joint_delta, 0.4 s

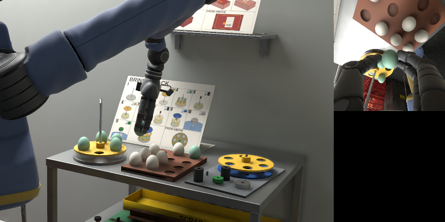R joints 121 13 -115 107 -57 33 -54, 642 98 946, -17 10 -98, -50 -87 -1, 37, tips 0 -30 177, 15 29 178, -15 30 178. Torso joints 564. Base. Camera -305 -1405 1358, 56 80 -20, 82 -57 4

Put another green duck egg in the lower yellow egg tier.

R471493570588512428759485t500507498i500495499m500495498 B500500500
